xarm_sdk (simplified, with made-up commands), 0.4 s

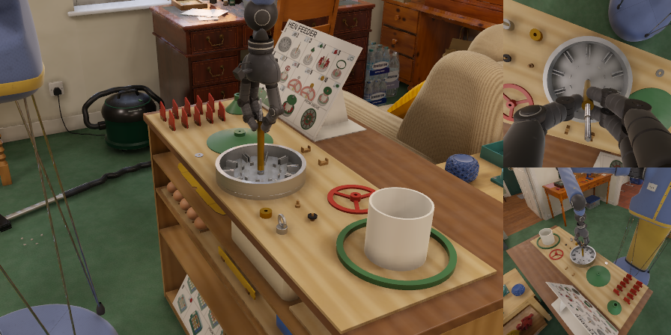R 642 -268 164, 0 0 -100, -29 96 0, 3, tips 0 -17 176, 15 8 177, -15 9 177. Base. Camera 66 -1439 706, 38 81 -46, 90 -43 -1
arm.set_servo_cartesian([642.1, -268.1, 163.6, -179.8, -0.1, -163.3])
arm.set_gripper_position(15)
arm.move_thumb(0.0, -16.8, 175.8)
arm.move_index(15.2, 7.9, 176.9)
arm.move_middle(-15.2, 8.8, 176.5)
base.move(0.0, 0.0, 0.0)

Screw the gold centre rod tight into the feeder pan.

arm.set_servo_cartesian([642.0, -266.7, 164.0, -180.2, 0.0, -207.8])
arm.set_gripper_position(0)
arm.move_thumb(0.0, 0.8, 167.8)
arm.move_index(15.2, -2.6, 171.7)
arm.move_middle(-15.2, -2.6, 171.0)
